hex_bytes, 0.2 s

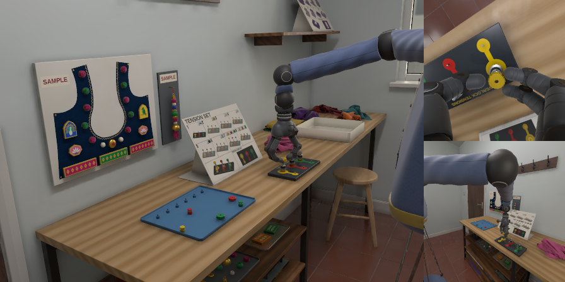R 288 513 1530, 0 100 -1, -92 0 -38, 27, tips 0 -26 158, 15 24 160, -15 24 160. Camera 581, -1 26 96, 100 4 0

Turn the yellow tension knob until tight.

7ED8007FA804803365D28800800800800800800800800800
